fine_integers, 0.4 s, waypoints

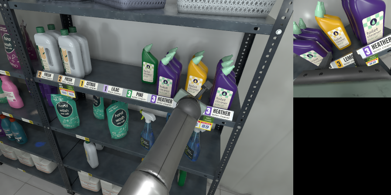R 501 -273 849, 94 1 -34, -13 -91 -39, 62. Base. Camera -145 -289 1240, 80 26 -54, 33 -94 3
50053,-27272,84932,-23357,4903,-16386,6167,0,0,0

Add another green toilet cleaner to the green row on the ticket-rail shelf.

45906,-28611,70046,-23760,2084,-17252,6167,-2,17,0
